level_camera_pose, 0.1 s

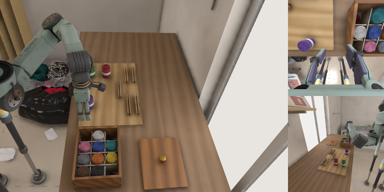R -172 756 631, 0 100 -1, 11 -1 -99, 60. Base. Camera 887, 6 72 69, 100 -8 0
R457689408500600499511499401060 B500500500

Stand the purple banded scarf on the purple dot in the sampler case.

R456689422500600500511500401060
